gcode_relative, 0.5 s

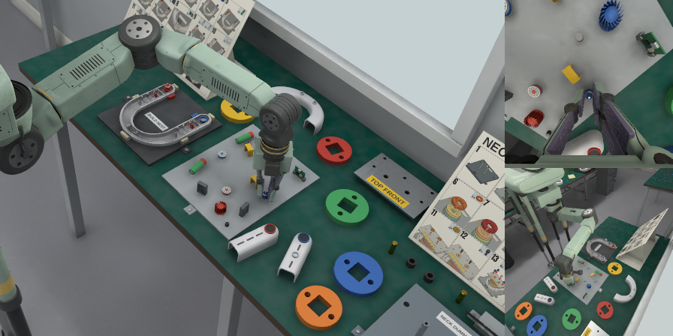R 694 -305 27, 0 0 -100, 75 -66 0, 13. Base. Camera -10 -937 1093, 49 48 -73, 77 -63 10

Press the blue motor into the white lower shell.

G91 G1 X4.3 Y40.6 Z36.2 A0.0 B0.0 C0.0 S0.2
